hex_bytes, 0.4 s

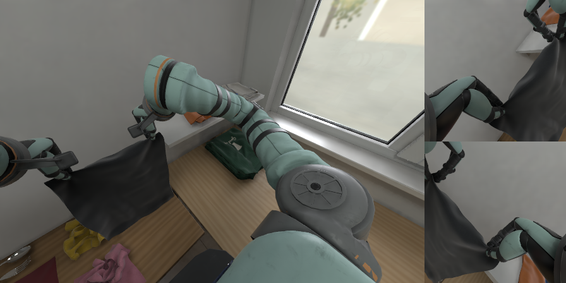R -167 243 298, -13 99 10, -76 -17 63, 0, tips 11 30 105, 16 42 105, 4 41 106. L -297 242 177, -10 99 14, 55 17 -82, 1, tips 12 -28 104, 14 -41 105, 5 -40 105. Base. Head -40 40. Camera 1531, 1 66 75, 100 -1 0

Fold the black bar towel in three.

8707717AA7E47EC7FCFFF8008008008008008008008008007C48A77B482080B7FEFFF80080080080080080080080080051E9507B3800800
